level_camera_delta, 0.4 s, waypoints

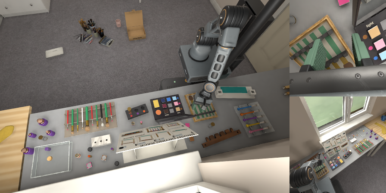R 353 902 352, -16 91 -38, -98 -9 19, 50. Base. Camera 1804, 1 90 43, 100 -1 0

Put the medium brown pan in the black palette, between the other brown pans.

R532507451499533512500 B500500500
